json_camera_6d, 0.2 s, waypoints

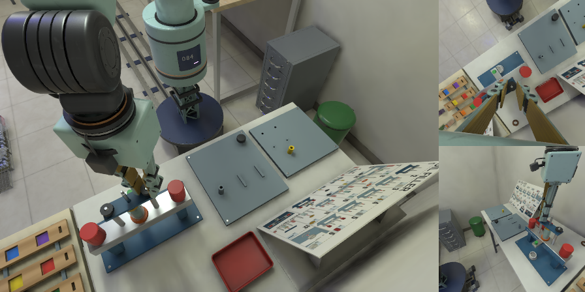R -163 87 556, 0 55 83, 98 16 -10, 26. Base. Camera 764, 0 -56 -83
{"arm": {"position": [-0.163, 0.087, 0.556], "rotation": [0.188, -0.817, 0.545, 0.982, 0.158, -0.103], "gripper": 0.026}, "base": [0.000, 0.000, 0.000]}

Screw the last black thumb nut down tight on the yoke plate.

{"arm": {"position": [-0.163, 0.087, 0.556], "rotation": [0.307, -0.791, 0.529, 0.952, 0.256, -0.169], "gripper": 0.018}, "base": [0.000, 0.000, 0.000]}
